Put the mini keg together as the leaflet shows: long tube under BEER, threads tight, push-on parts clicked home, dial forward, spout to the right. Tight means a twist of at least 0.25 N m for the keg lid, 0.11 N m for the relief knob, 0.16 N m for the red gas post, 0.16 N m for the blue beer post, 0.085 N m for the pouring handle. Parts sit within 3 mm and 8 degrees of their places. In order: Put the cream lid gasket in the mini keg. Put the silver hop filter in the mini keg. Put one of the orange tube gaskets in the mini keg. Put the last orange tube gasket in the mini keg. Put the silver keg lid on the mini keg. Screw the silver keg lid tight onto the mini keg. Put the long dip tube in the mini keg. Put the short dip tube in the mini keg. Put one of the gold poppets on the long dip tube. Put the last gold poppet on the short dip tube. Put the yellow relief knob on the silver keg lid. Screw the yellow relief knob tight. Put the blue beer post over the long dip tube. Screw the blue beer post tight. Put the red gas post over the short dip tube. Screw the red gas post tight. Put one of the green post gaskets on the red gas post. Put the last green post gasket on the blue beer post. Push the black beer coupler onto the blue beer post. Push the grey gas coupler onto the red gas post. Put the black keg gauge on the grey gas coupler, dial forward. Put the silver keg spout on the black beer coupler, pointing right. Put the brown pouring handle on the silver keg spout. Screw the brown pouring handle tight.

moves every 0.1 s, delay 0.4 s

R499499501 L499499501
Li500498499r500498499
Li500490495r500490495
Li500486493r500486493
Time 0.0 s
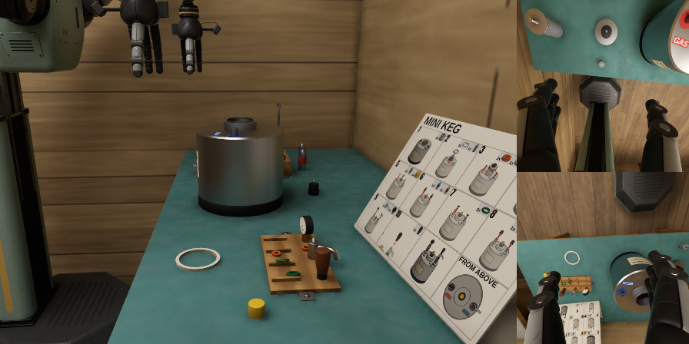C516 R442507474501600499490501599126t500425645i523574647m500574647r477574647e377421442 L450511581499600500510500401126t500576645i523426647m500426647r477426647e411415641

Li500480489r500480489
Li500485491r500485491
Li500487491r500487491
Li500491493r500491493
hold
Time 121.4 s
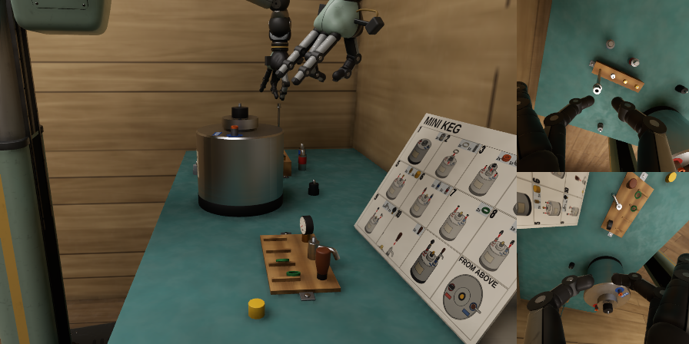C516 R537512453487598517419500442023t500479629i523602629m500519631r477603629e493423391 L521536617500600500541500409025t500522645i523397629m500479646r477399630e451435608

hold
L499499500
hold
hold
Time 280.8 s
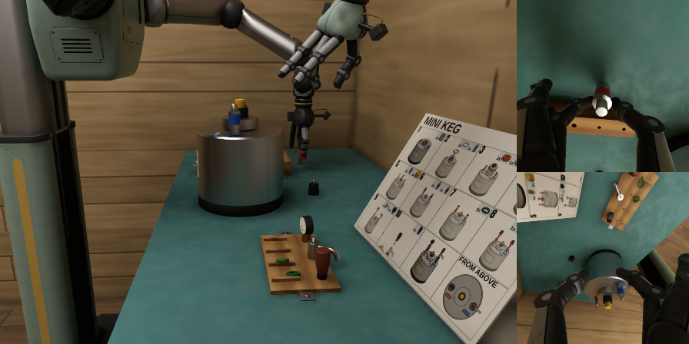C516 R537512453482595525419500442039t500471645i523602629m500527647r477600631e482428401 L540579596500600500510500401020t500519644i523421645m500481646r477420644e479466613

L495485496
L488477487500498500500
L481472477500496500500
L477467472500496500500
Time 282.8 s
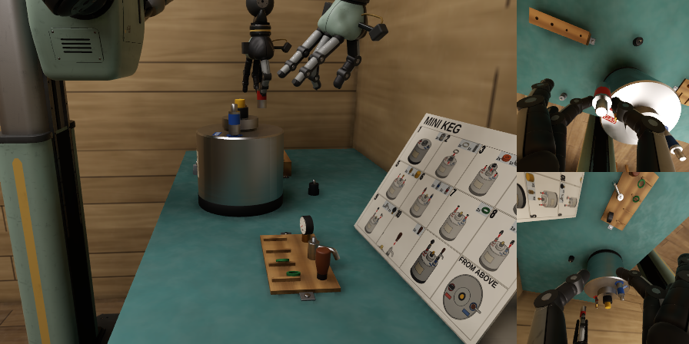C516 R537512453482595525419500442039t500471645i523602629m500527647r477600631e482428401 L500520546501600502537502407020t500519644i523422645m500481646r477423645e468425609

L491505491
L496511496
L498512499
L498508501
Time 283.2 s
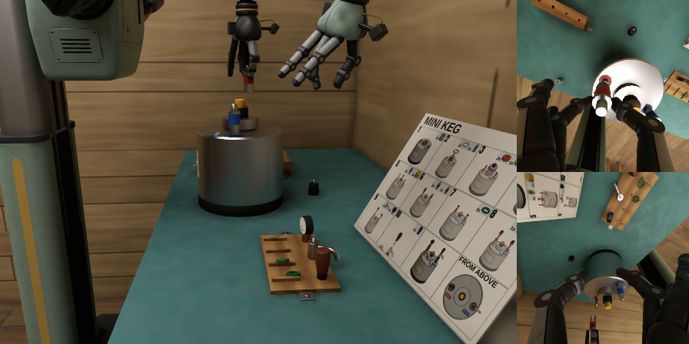C516 R537512453482595525419500442039t500471645i523602629m500527647r477600631e482428401 L493514538500600503541503409020t500519644i523422645m500481646r477423645e466416602

hold
hold
hold
hold
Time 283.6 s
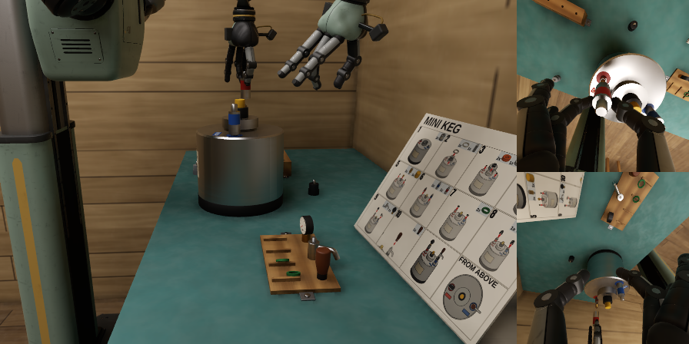C516 R537512453482595525419500442039t500471645i523602629m500527647r477600631e482428401 L493518537499600503541503409020t500519644i523422645m500481646r477423645e469418601

hold
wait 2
L499499501
hold
L499499501500499499500
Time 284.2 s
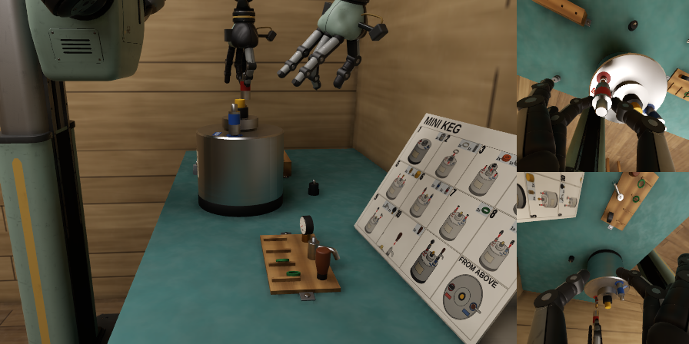C516 R537512453482595525419500442039t500471645i523602629m500527647r477600631e482428401 L493518537500600502541502409020t500519644i523422645m500481646r477423645e469418601

hold
L499499500500500500500
L499500500
L498503499501500500500
L498506499
L498507499501500501500
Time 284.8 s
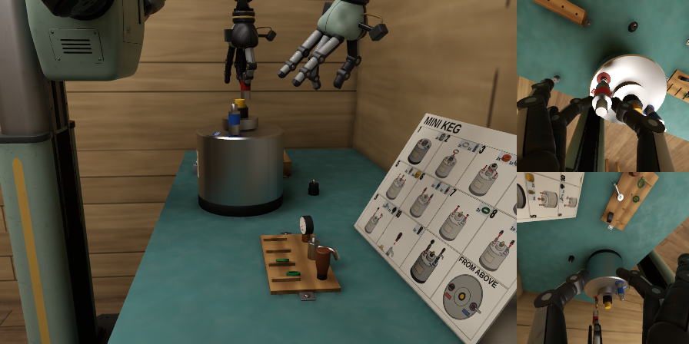C516 R537512453482595525419500442039t500471645i523602629m500527647r477600631e482428401 L493518537500600502541502409020t500519644i523422645m500481646r477423645e469418601

L498507500
L499506500
L499504500
hold
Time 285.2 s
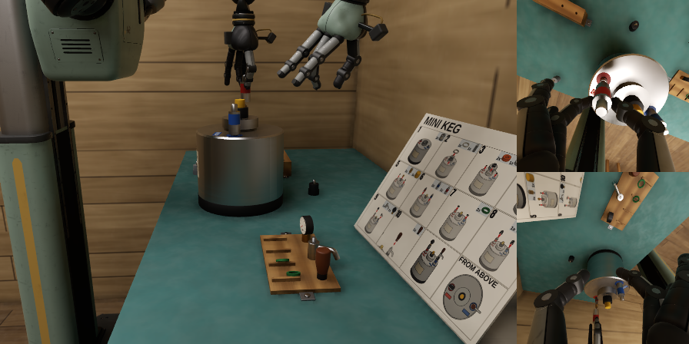C516 R537512453482595525419500442039t500471645i523602629m500527647r477600631e482428401 L493521537499600504541504409020t500519644i523422645m500481646r477423645e470419600

L498500500
hold
hold
L499503501
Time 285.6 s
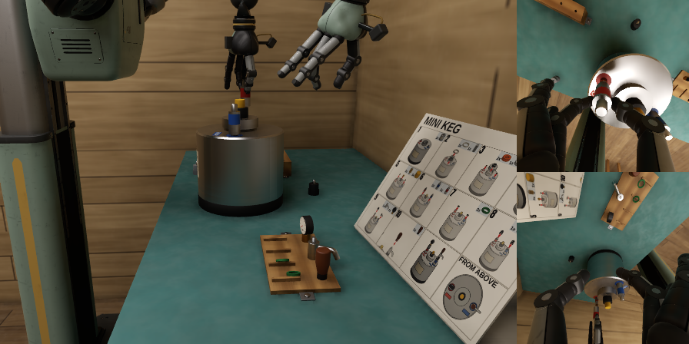C516 R537512453482595525419500442039t500471645i523602629m500527647r477600631e482428401 L493523537499600504541504409020t500519644i523422645m500481646r477423645e471421599

L499507501
L499509500
L499510500
L499510500
L499508501500497499500
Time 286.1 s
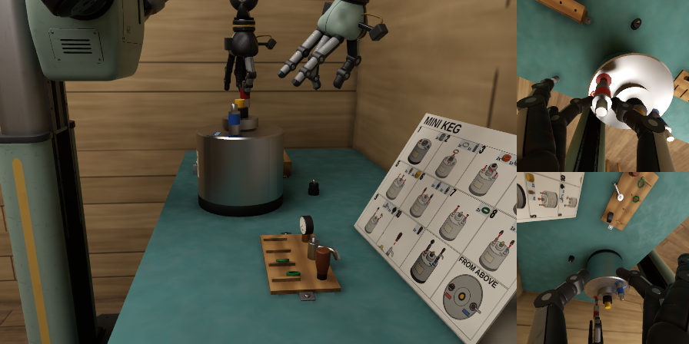C516 R537512453482595525419500442039t500471645i523602629m500527647r477600631e482428401 L493525537499600504541504409020t500519644i523422645m500481646r477423645e472422599

L499504501500484500500
L500502500500470500500e503503501
L500501500500463500500
L500501500500462500500
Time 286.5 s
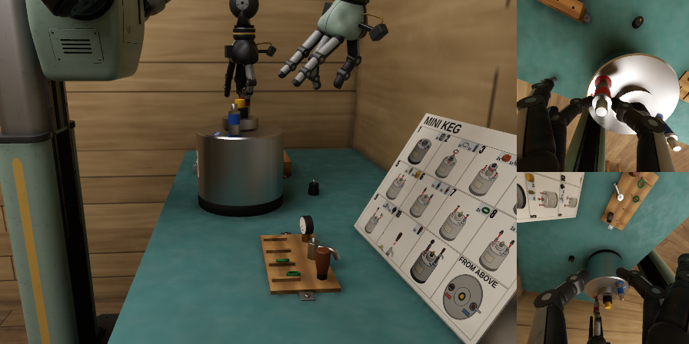C516 R537512453482595525419500442039t500471645i523602629m500527647r477600631e482428401 L493529537499600504546504411020t500519644i523422645m500481646r477423645e474424598

L500501501500462500500
L500501501500462500500
L499501501500463500500e501505505
L499501501500462500500
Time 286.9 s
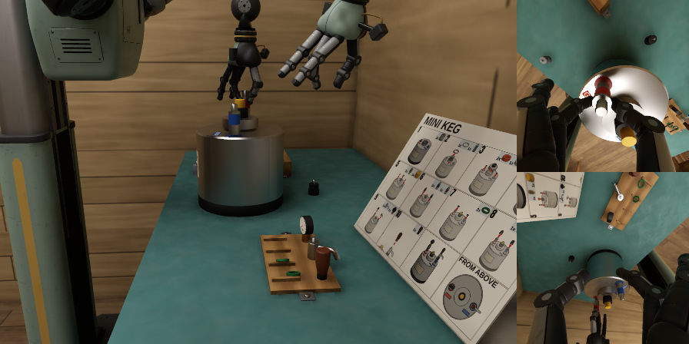C516 R537512453482595525419500442039t500471645i523602629m500527647r477600631e482428401 L493530537497600503586504449020t500519644i523422645m500481646r477423645e476427599

L500501501500462500500
L500501501499462500500
L499501501499462500500e499506507
L499501502500465500500
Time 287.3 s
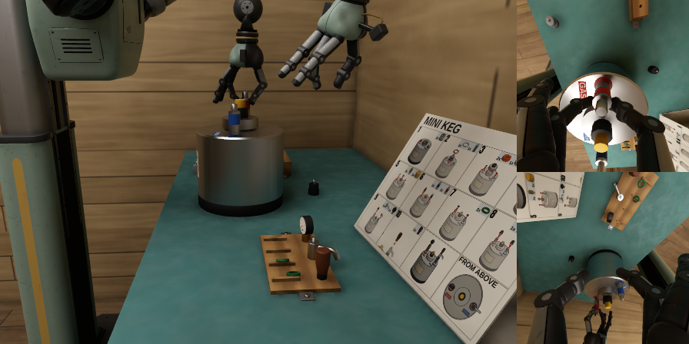C516 R537512453482595525419500442039t500471645i523602629m500527647r477600631e482428401 L493531537495600502600505497020t500519644i523422645m500481646r477423645e476429601

L499500501500478500500
hold
hold
hold
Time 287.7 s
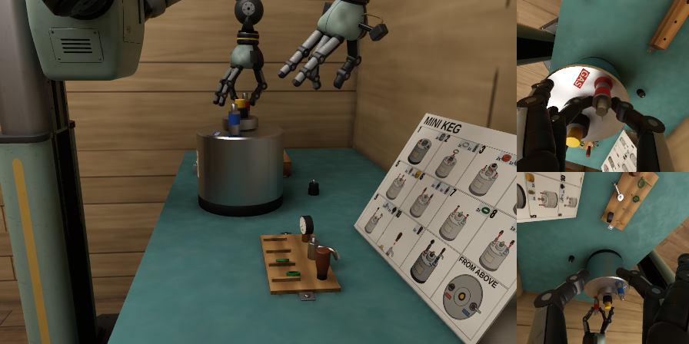C516 R537512453482595525419500442039t500471645i523602629m500527647r477600631e482428401 L494532537496600498584505554020t500519644i523422645m500481646r477423645e476432604

L499502501
L499505501500503499500
L498504500501521497500
L497501500501541496500t500478490m500536480
L497501500501550497500e500493495
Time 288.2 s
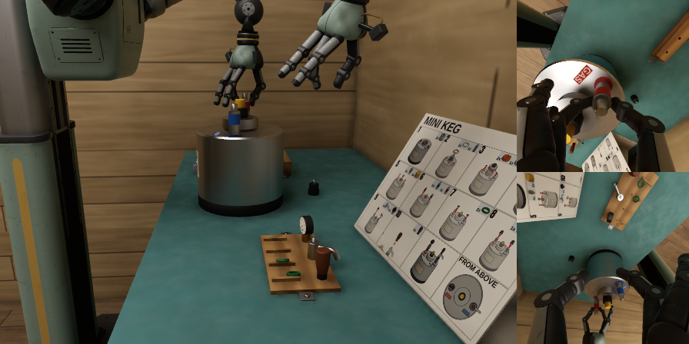C516 R537512453482595525419500442039t500471645i523602629m500527647r477600631e482428401 L494532537496600498583505556020t500519644i523422645m500481646r477423645e476433605

L498501501500551498500
L498501501500551499500e499495497
L498501501500551499500
L498501501500551500500
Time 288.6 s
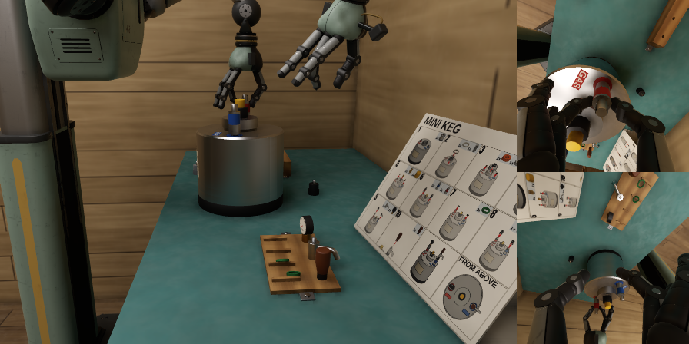C516 R537512453482595525419500442039t500471645i523602629m500527647r477600631e482428401 L493533537499600500600501509020t500519644i523422645m500481645r477423645e476431603

L499501502500552500500e498495498
L499501502500552499500
L499501502500551499500
L499501502500551499500e499495496
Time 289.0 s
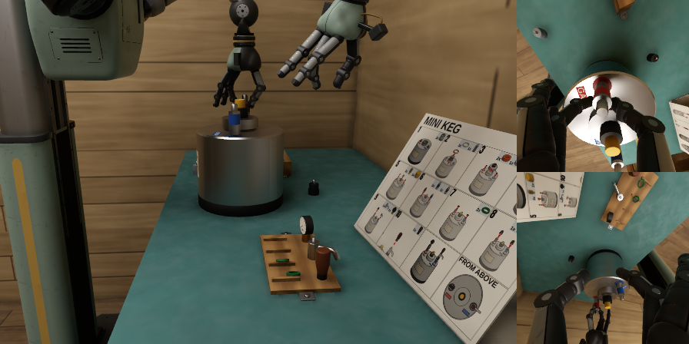C516 R537512453482595525419500442039t500471645i523602629m500527647r477600631e482428401 L493533537499600500578500437020t500519644i523422645m500481645r477423645e476429602

L499501502500552499500
L500501501500552499500
L500501501500551500500e499496497
L500501501500551500500
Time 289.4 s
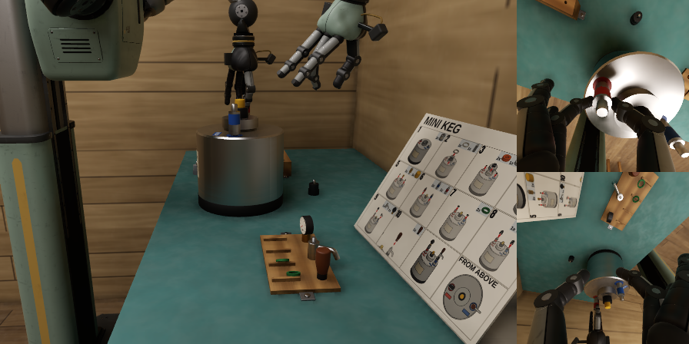C516 R537512453482595525419500442039t500471645i523602629m500527647r477600631e482428401 L492533537500600500511500401020t500519644i523422645m500481645r477423645e475426601

L500501501500552500500
L500501501500552500500e498495496
L500501500500548500500t500483493m500528487
L500501500500530500500t500494498m500510497
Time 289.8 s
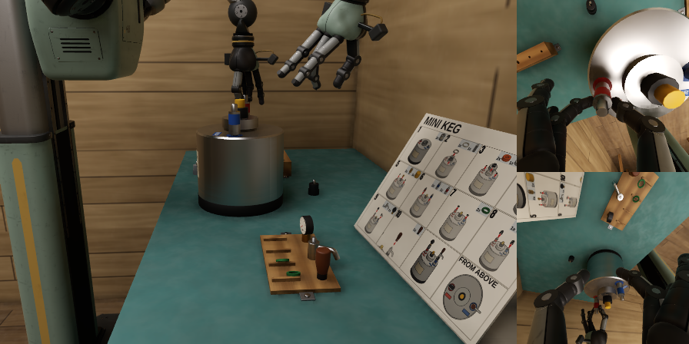C516 R537512453482595525419500442039t500471645i523602629m500527647r477600631e482428401 L492533538500600500447500415020t500519644i523422645m500481645r477423645e474424600

L500501500500511500500t500501500m500500501
Lm500499500
hold
Lt500500499m500499500
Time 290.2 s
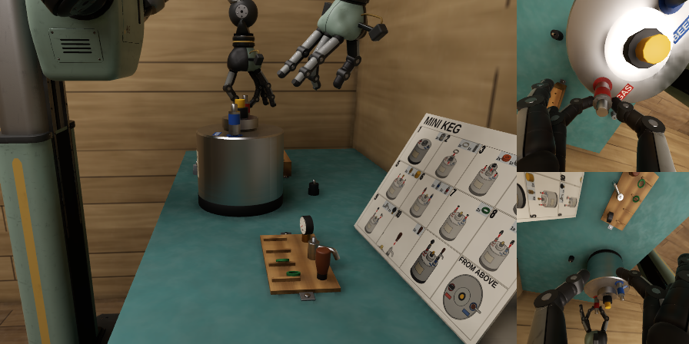C516 R537512453482595525419500442039t500471645i523602629m500527647r477600631e482428401 L492533538500600500404500473021t500520644i523422645m500481645r477423645e473422599

Lt500502500m500498500
Lt500502500m500497500
Lt500502500
Lm500499500
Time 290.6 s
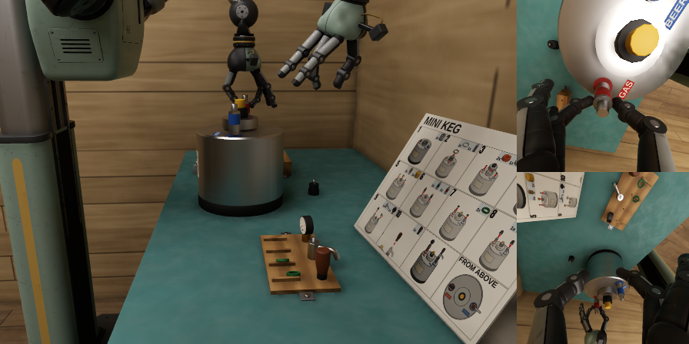C516 R537512453482595525419500442039t500471645i523602629m500527647r477600631e482428401 L493533538500600500403500475025t500522644i523422645m500479646r477423645e473422599

L498500500500497500500m500501500
L498499500499479500500t500501500i500491495m500500501r500491495
L499499501499461500500t500502500i500486492m500499500r500486492e501504503
L499499501500453500500t500502501i500484491r500486492
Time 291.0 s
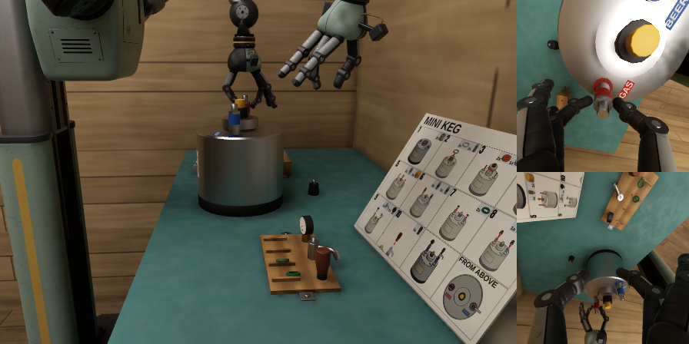C516 R537512453482595525419500442039t500471645i523602629m500527647r477600631e482428401 L493533538500600500403500475029t500524644i523422645m500477646r477423645e473422599

L499499500500451500500i500485490m500499500r500487492
L499500500500451500500i500489491r500490493
L499500501500451500500i500495495r500491493e502505502
L499499500500451500500i500496496r500493494
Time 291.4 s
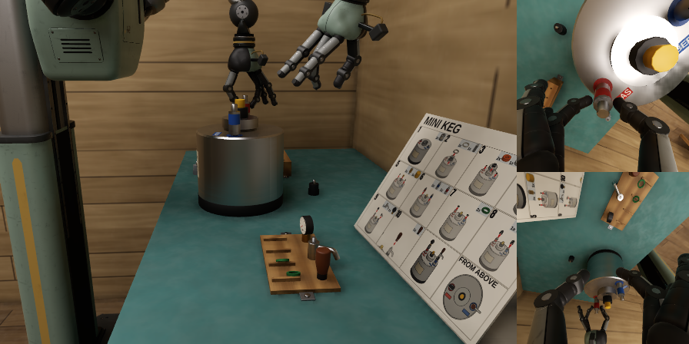C516 R537512453482595525419500442039t500471645i523602629m500527647r477600631e482428401 L493533538500600500433500425032t500525644i523407637m500476646r477410638e473423600

L499499500500452500500i500498498
L499499500500452500500
L499499500499451500500e501504503
L499499500499451500500i500496497
